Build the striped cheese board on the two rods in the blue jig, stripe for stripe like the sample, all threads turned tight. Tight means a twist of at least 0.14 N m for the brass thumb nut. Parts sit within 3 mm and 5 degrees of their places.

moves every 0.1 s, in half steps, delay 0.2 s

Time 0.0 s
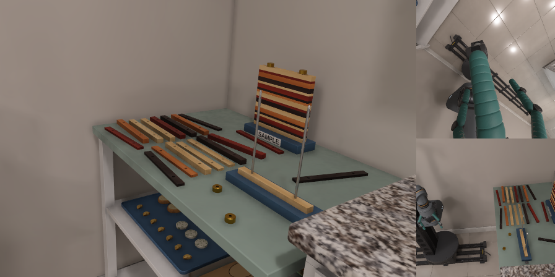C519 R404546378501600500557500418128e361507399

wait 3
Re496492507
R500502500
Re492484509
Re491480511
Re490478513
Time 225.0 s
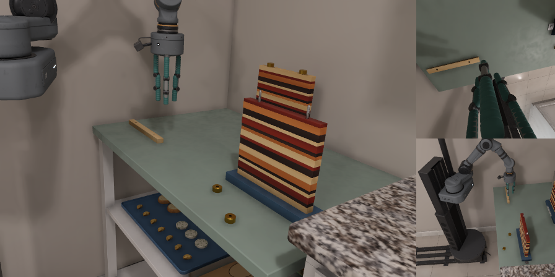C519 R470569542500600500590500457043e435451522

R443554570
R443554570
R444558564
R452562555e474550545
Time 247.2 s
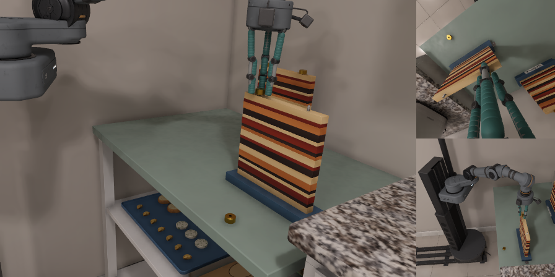C519 R535542471499600500421500561030e478476480

R501500498502392501500e497486498
R500500500500392500500
R499500502500392500500
R500498500502392501500
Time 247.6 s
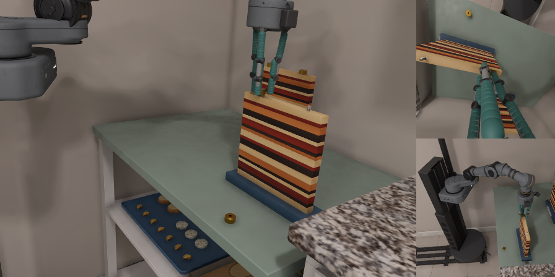C519 R535542471499600500401499483030e477472480

R499500497502392501500
R501500498502392501500e498486496
R499500502502390501500
R499500502500390500500
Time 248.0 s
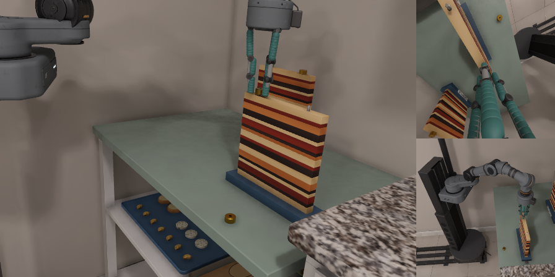C519 R535542471499600499446499416030e477467479

R501500498500392500500
R500498500502392501500
R501500498502392501500e501494494
R500500500502392501500
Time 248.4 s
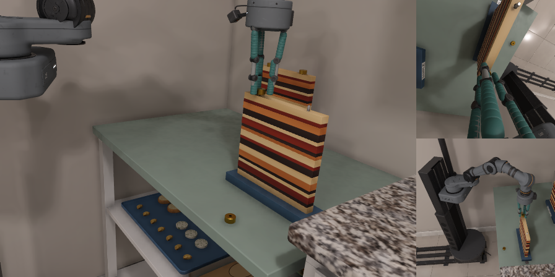C519 R535542471500600499526499404030e476464478

R499500502500392500500
R500500500500392500500
R500500500500392500500
R501500498502390501500
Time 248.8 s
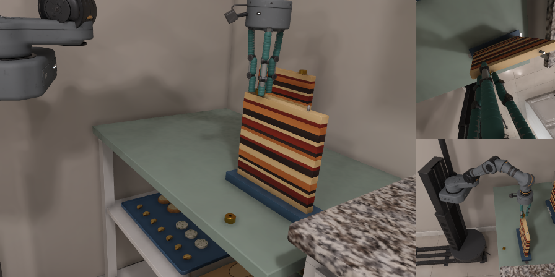C519 R535542471500600499589499454030e476461477

R500500500501390503500
R500500500500394500500
R500500500500426500500
R499498502500468500500
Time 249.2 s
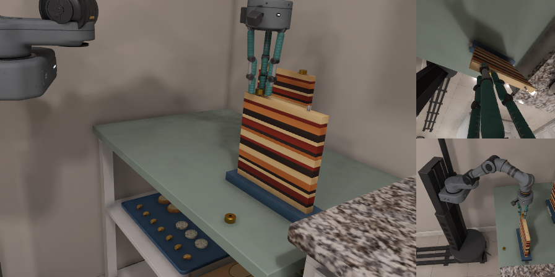C519 R535542471500600500594500535030e477458475

hold
R500500500500500500491
hold
hold
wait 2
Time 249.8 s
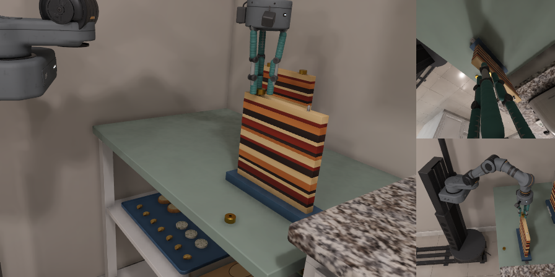C519 R535542471500600500582500557030e477457474

hold
R500500500500502500500
R500500500500534500500e500508507
R500500500500576500500
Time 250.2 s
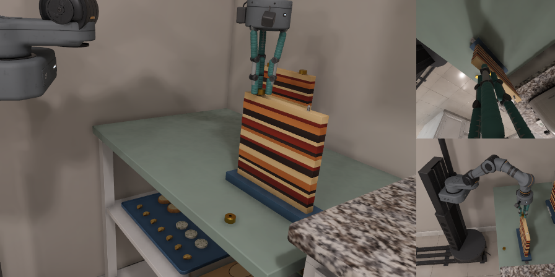C519 R535542471500600500583500557023e477457474

R500500500500600500500
R500500500500606500500
R500500500498608499500
R500500500498608499500
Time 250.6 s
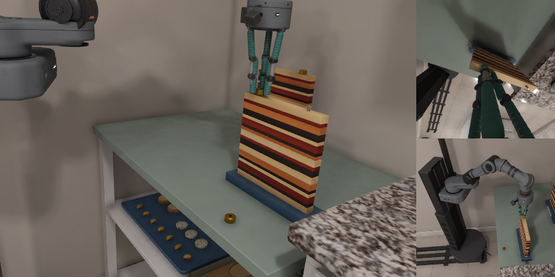C519 R535542471500600500599500512023e477459475

R500500500500608500500e500516507
R500500500500606500500
R500500500498606499500
R500500500498606499500
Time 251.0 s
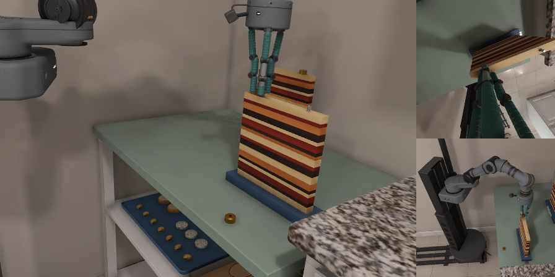C519 R535542471500600499576500435023e477461477

R500500500498608499500
R501502498498608499500e500520507
R501502498501606498500
R501502498501606498500
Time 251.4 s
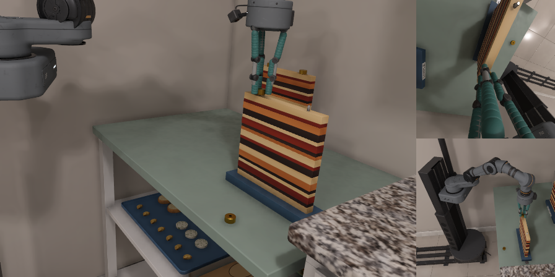C519 R535542471499600499505499400023e477464478

R500502500498608499500
R500502500497608501500
R500502500500606500500e503524502
R500502500500606500500
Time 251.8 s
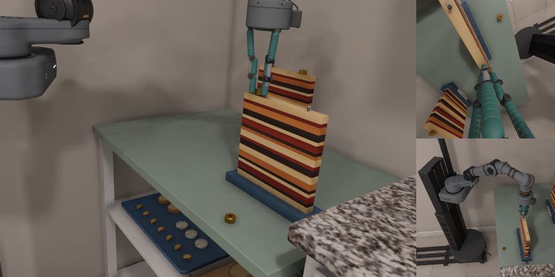C519 R535542471500600500430500428023e477468479

R500502500498608499500
R500502500498608499500
R500502500498606499500
R500502500500606500500e503528502
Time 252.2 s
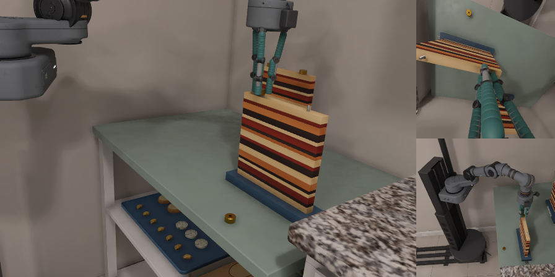C519 R535542471500600500400500502023e477472480

R500502500500606500500
R499502502500608500500
R499502502500608500500
R499502502500606500500
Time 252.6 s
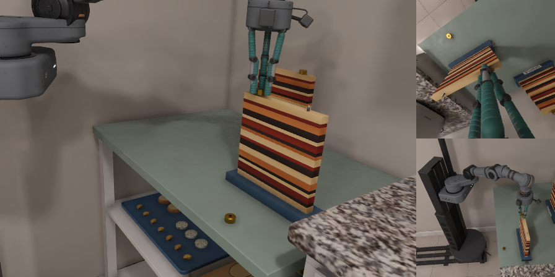C519 R535542471500600500433500574023e477477480

R501502503499574502500
R501502503499530502500
hold
hold
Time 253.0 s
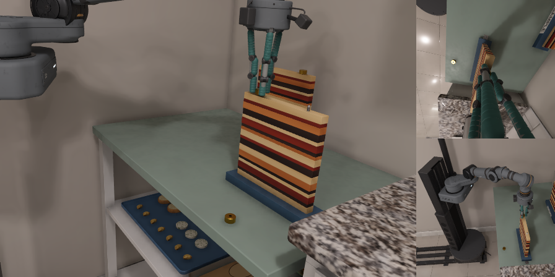C519 R535542471500600500499500600023e478481480

R500502500500498500508
hold
hold
R500500500500500500500
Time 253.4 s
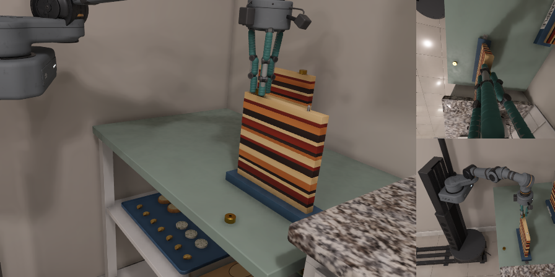C519 R535542471500600500501500600023e478481480

R500498500500498500500
R500498500500464500500
R500500500500420500500
R500500500500398500500e494486501
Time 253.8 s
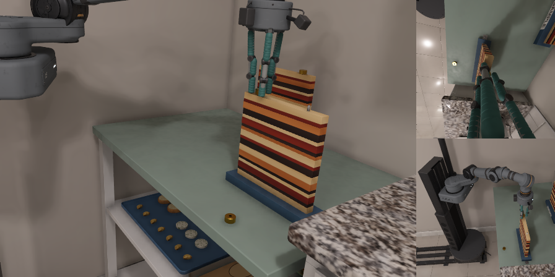C519 R535542471500600500501500600031e478481480

R500500500500394500500
R500498500502392501500
R500500500502392501500
R501500498501394498500
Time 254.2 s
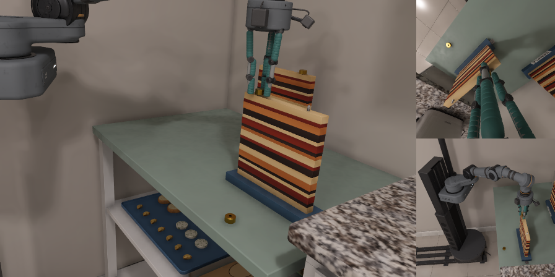C519 R535542471500600500436500577031e477477481

R500500500501394498500
R500498500500392500500
R500500500500392500500e501488498
R501500498500394500500
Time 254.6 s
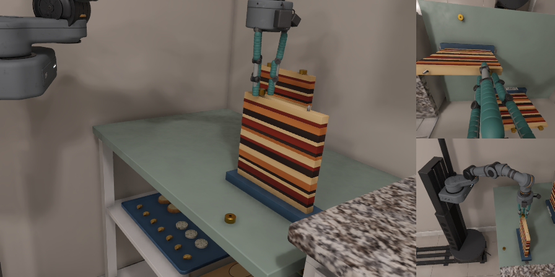C519 R535542471500600500400500506031e477472480

R500500500502394501500
R500498500502394501500
R501500498500394500500
R500500500500394500500
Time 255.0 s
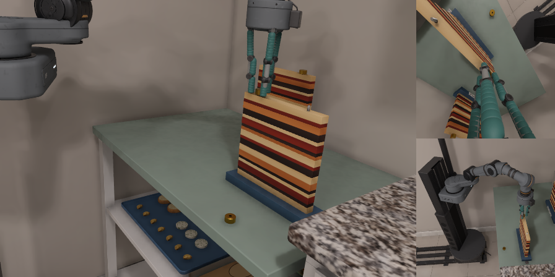C519 R535542471500600500428500431031e477468479

R499500502500392500500e498490499
R500500500502392501500
R500500500502394501500
R501500498500394500500
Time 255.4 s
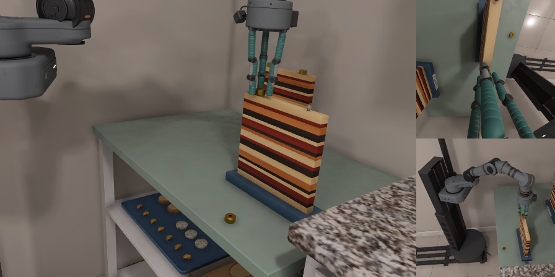C519 R535542471500600499501499400031e476465479

R500500500500394500500
R499498502500394500500
R500500500502394501500
R500500500502392501500
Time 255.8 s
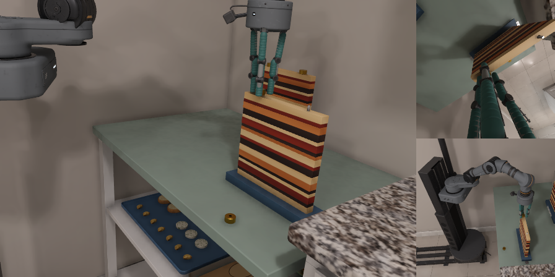C519 R535542471500600500574499432031e476461477

R501500498500392500500e500494496
R500500500500394500500
R499500502500396500500
R500500500500430500500
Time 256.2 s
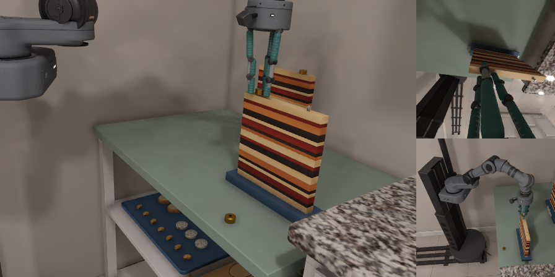C519 R535542471500600500600500508031e477459475

R499500497500474500500
hold
R499500502500500500491
hold
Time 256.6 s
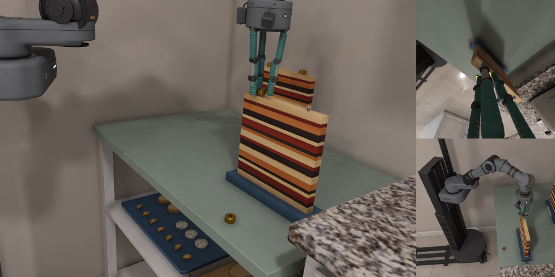C519 R535542471500600500583500556031e477458474

hold
hold
R500500500500504500497
R500500500500538500500
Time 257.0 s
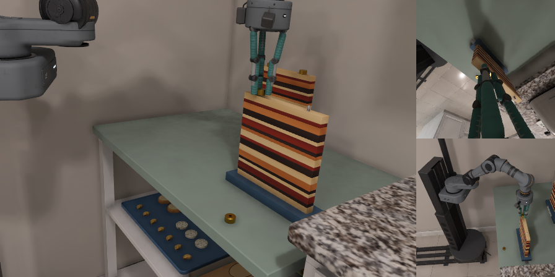C519 R535542471500600500582500557023e477458474

R500500500500582500500
R500500500500604500496
R501500498500608500508e501516510
R501500498500608500500
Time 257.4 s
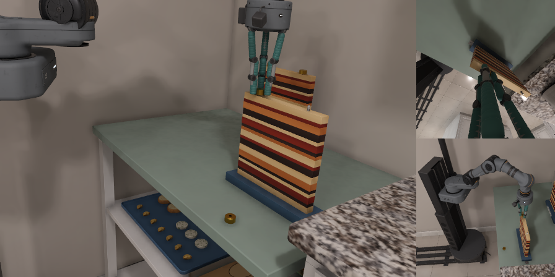C519 R535542471500600500596500529023e476458475

R500500500498608499500
R500500500498608499500
R500500500500610500500
R500500500500610500500
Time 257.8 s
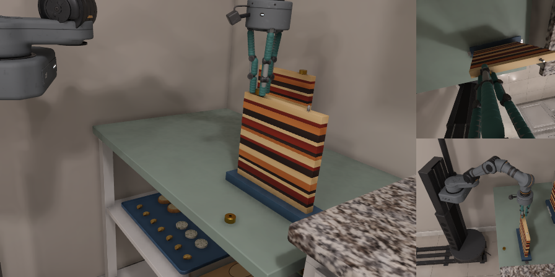C519 R535542471500600500586500449023e476461477

R500500500500608500500e500520507
R500500500500608500500
R500500500500608500500
R500500500500608500500
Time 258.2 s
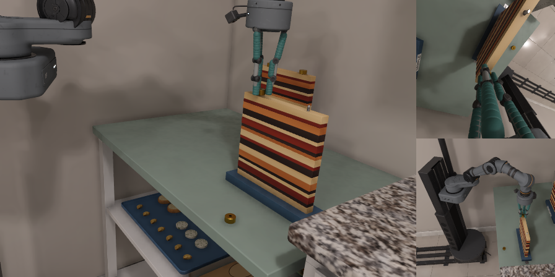C519 R535542471500600500520500402023e476464478

R500500500498610499500
R500500500498610499500e500522507
R499500502500608500500
R499500502500608500500
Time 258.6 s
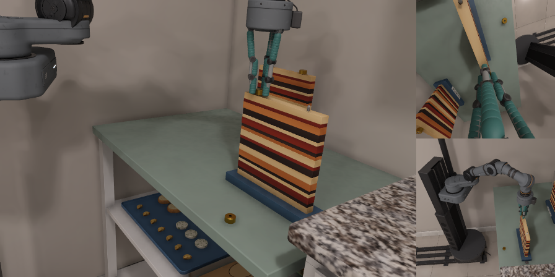C519 R535542471500600500441500419023e477467479

R500500500500608500500
R500500500500608500500
R500500500500610500500
R500500500498610499500e501528506
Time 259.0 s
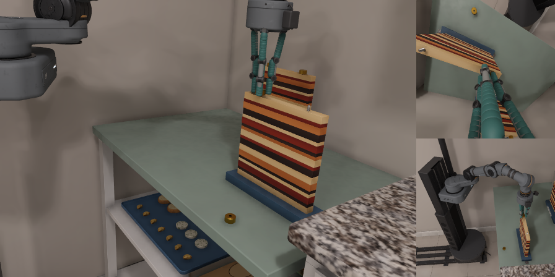C519 R535542471500600500401500489023e477472480

R500500500497608501500
R500500500500608500500
R500500500500608500500
R500502500500608500500
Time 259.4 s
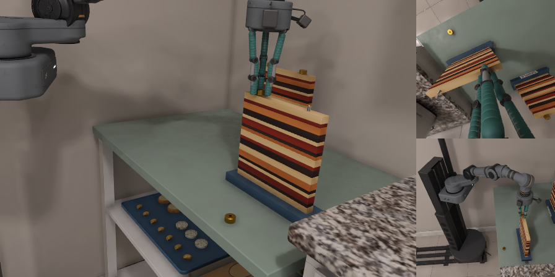C519 R535542471500600500425500566023e477477480

R500502500498606499500
R500502500498572499500
R500500500500528500500
hold
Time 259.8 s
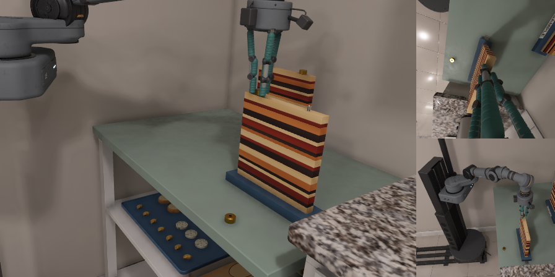C519 R535542471500600500498500600023e478481481

hold
R501500498500500500510
R501500498500500500508
hold
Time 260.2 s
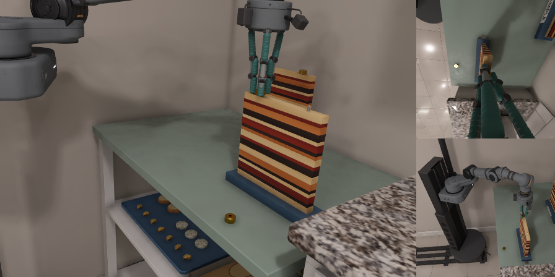C519 R535542471500600500510500599023e478481481

hold
R499500502500482500500
R499500502500440500500
R500500500500406500500e501484498
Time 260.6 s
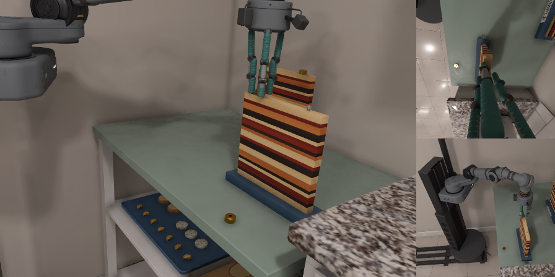C519 R535542471500600500510500599033e478481480

R501500498500394500500
R500500500500390500500
R501498503500390500500
R500498500500392500500
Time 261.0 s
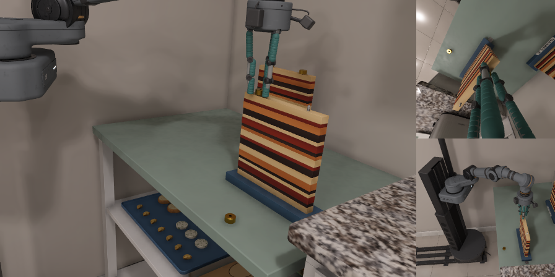C519 R535542471500600500451500587031e477478480

R500500500500392500500e497486501
R500500500500392500500
R500500500500392500500
R500500500500390500500
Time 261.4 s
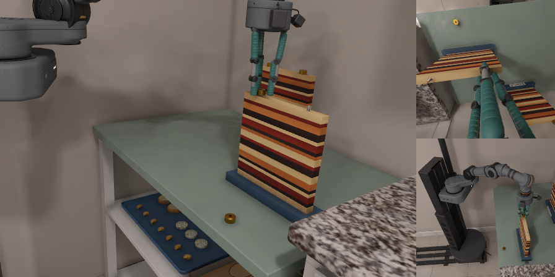C519 R535542471500600500403500522031e477473480

R501500498500390500500
R500500500500392500500
R500500500500392500500e499490497
R500498500500392500500
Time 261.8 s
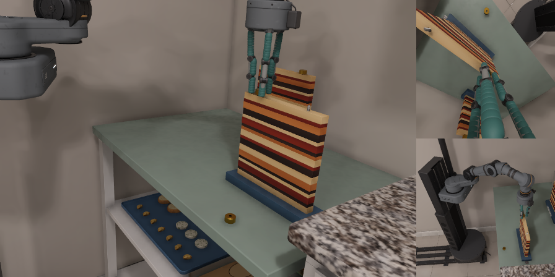C519 R535542471501600499418500442031e476469480

R500500500500392500500
R500500500500392500500
R500500500499392502500
R500498500499392502500
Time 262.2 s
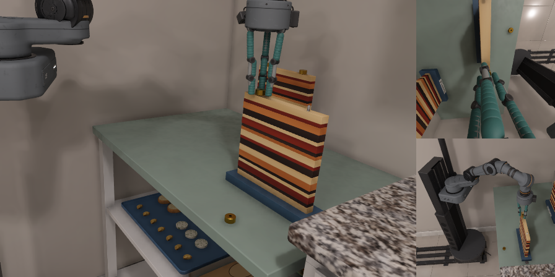C519 R535542471501600500487500401031e476465479

R500500500502390501500
R500500500502390501500
R500500500500392500500e499494497
R500498500500392500500
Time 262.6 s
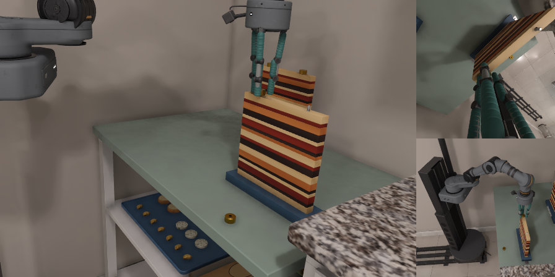C519 R535542471501600500565500424031e476462477

R499498502500392500500
R500500500500392500500
R501502498499392502500
R500500500500408500500
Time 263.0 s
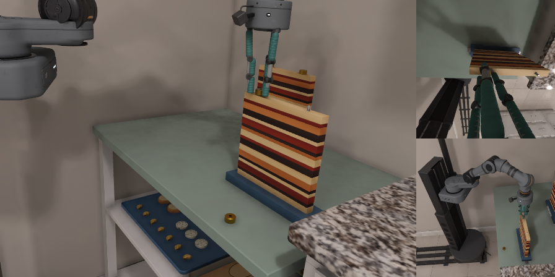C519 R535542471501600500600499496031e476460476

R500500500500450500500
hold
hold
R500500500500502500491
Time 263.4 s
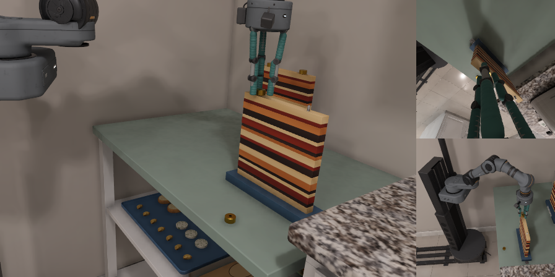C519 R535542471500600500583500556031e477458474

hold
hold
hold
R500500500500516500500
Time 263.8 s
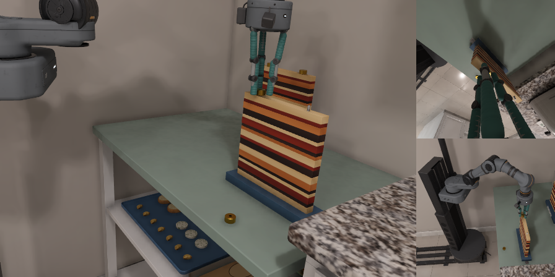C519 R535542471500600500583500556025e477458474

R500500500500558500497
R500500500500594500500
R500500500500606500496e498514511
R500500500500608500508
